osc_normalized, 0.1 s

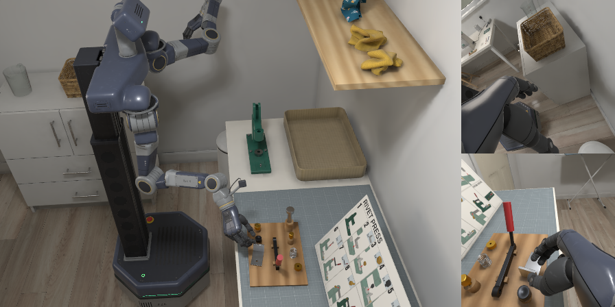R 444 -480 77, 63 -14 -76, -22 -97 0, 20, tips 15 29 124, 24 64 125, 6 65 125, -10 40 66, -21 39 60. L 254 696 287, 5 13 -99, 98 17 7, 96, tips 15 12 123, 21 -106 124, 4 -106 125, -13 -107 122, -28 -104 102. Base. Camera 360 -1492 1359, 2 76 -65, 100 -5 -3

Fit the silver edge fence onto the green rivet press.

[0.000, 0.000, 0.000, 0.000, 0.000, 0.000, 0.59, 0.000, 0.000, 0.000, 0.000, 0.000, 0.000, 0.000, 0.000, 0.000, 0.000, 0.000, 0.000, 0.000, 0.000, 0.000, 0.000, 0.000, 0.000, 0.000, 0.000, 0.000, -1.00, 0.000, 0.000, 0.000, 0.000, 0.000, 0.000, 0.000, 0.000, 0.000, 0.000, 0.000, 0.000, 0.000, 0.000, 0.000, 0.000, 0.000, 0.000]
